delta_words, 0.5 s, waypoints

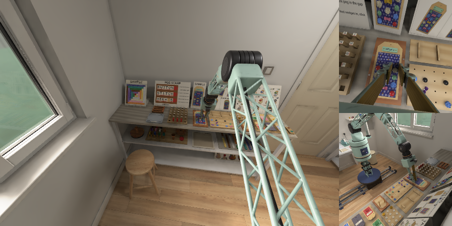R 338 773 1018, 5 92 38, 99 0 -14, 25. Base. Camera 821, 0 59 81, 100 0 0

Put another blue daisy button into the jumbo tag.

R right 9 up 16 near 6 tipaway 0 B500500500
